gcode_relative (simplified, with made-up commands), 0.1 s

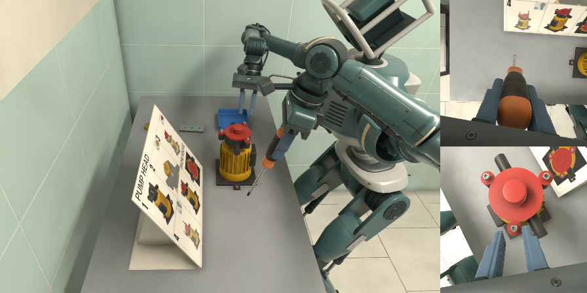R 340 -131 222, 18 38 -91, 90 -43 0, 24. L 397 291 383, 26 -9 -96, -33 -94 0, 29. Base. Camera 644 824 808, -18 -78 -59, -98 20 3

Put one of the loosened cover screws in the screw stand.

T1 G91 G1 X2.0 Y3.4 Z-6.0
T2 G91 G1 X-0.2 Y0.4 Z-0.3 A0.0 B0.0 C0.0 S0.0
